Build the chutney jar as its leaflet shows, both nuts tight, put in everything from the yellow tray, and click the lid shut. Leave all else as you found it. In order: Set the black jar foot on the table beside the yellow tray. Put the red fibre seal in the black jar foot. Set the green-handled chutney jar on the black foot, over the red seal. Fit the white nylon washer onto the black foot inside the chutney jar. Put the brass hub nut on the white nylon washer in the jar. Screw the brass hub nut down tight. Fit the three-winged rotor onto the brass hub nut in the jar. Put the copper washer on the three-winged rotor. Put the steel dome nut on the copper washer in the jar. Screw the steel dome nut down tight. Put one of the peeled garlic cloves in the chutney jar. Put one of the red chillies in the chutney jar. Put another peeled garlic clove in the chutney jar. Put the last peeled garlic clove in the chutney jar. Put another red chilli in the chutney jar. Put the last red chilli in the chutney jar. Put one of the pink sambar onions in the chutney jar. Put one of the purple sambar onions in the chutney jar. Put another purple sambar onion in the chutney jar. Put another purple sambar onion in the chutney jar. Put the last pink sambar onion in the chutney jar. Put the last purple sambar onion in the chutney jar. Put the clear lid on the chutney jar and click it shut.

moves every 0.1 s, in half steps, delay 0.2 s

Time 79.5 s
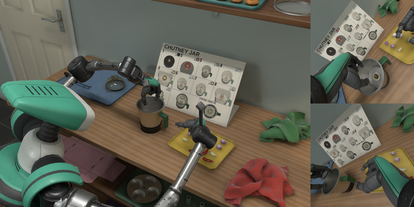C536 R532693476434541563575528560026t515519624i515575625m507543574r490540566l479539560e495705372 L500685507498600505419502441026t514481624i515425626m506457574r490460566l479461559e420668543

hold
hold
L498502500
hold
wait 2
R493494513500494500500t500501500i500499500 L499478504
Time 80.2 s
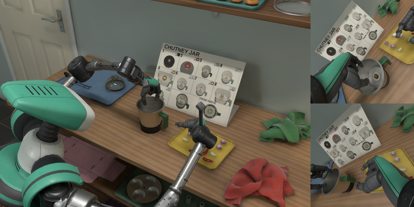C536 R532693476434541563575528560026t515519624i515575625m507543574r490540566l479539560e495705372 L499685507498600505419502441026t514481624i515425626m506457574r490460566l479461559e420668543

R488490526500490500500t500506499i500494499m500500499r500500499l500500499 L497462516500502500500
R491492521t500501500i500499500m500500501r500500501 L485474550500508500500
Rt500506499i500495499m500500499r500500499 L474498589500514500500e445520554
Rt500498501i500502501m500500501r500500501 L469516612498516500500e431534565
R498498502 L466524619498516500500e425544563
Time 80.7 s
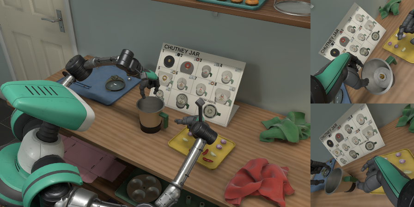C536 R531692479431540560572528563020t515522624i515572625m507543574r490540566l479539559e496704376 L497681517498600506416502446026t514481624i515425626m506457574r490460566l479461559e414669548

Rl500500501 L465528621500516500500e429548554
L468526620500518500500e425538543
L468528620500518500500
L466526619500516500500
L465528621500516500500
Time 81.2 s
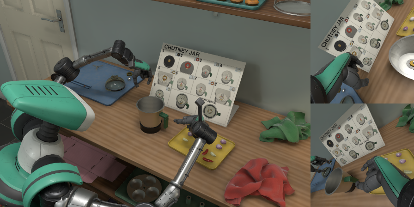C536 R530691479431541560572528563023t515520625i515573626m507543574r490540566l478539560e496704376 L488688550500600505408502460026t514481624i515425626m506457574r490460566l479461559e394680562

L467528622500518500500
L466526619500518500500
L466526619500516500500e472516506
L468526620500516500500e479508504
L468528620500518500500
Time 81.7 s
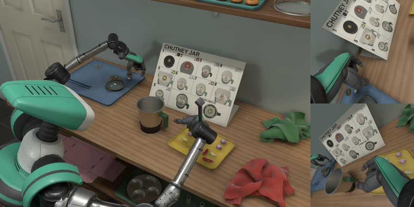C536 R530691479431541560572528563023t515520625i515573626m507543574r490540566l478539560e496704376 L479695583500600505403501475026t514481624i515425626m506457574r490460566l479461559e383688565

L467528622502518500500
L468524618502516498500
L469524604502514498500
L474520591502512500500
L483524570502510500500
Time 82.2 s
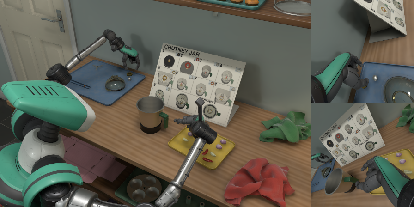C536 R530691479431541560572528563023t515520625i515573626m507543574r490540566l478539560e497704376 L471703615501600505400501490026t514481624i515425626m506457574r490460566l479461559e387689565

L489536541502506500500
L494534519
L496516507502502500500
L500502500
hold
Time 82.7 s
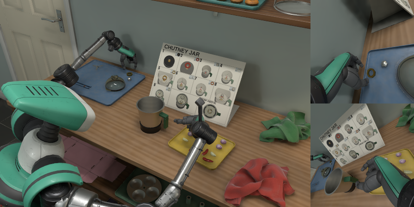C536 R530691480431541560572528563023t515520625i515573626m507543574r490540566l478539560e497704376 L468710626501600505400501496026t514481624i515425626m506457574r490460566l479461559e394689564

hold
hold
L500514492500496498500t501499500i500501500
L500530482500494498500
L497536485500496498500
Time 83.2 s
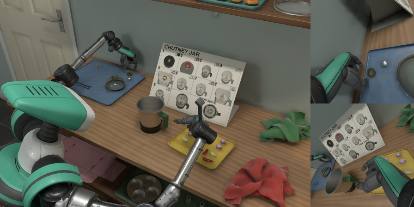C536 R531691479431541560572528563023t515520625i515573626m507543574r490540566l478539560e497704376 L468710626501600506400501496026t514481624i515425626m506457574r490460566l479461559e395689564

L497532493e471514504
L498520500e487502501
hold
L500508500
hold
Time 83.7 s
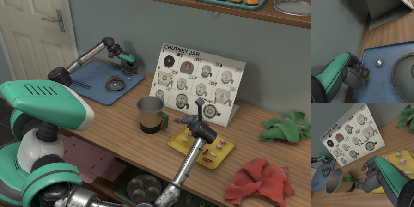C536 R530691479431541560572528563023t515520625i515573626m507543574r490540566l478539560e496704376 L468717623502600506400503493024t515480624i515425626m506457574r490460566l479461559e386694566

hold
L500504502500490500500t501498500i500504500
L500502502500484500500t501496500i500506500
L500502502500488500500i500506500
Lt501495500i500506500
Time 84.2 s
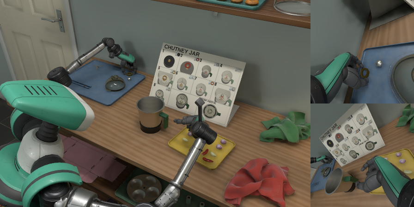C536 R530692479431541560572528563023t515520625i515573626m507543574r490540566l478539560e496704376 L468717623501600506401502487022t514479624i515428626m506457574r490460566l479461559e384694566

Lt501496500
Lt501500500i500503499
Lt501497499i501506498m500500499r500500499l500500499
Lm500500497r500500497l500500498
Lt500496499i500506499l500500497
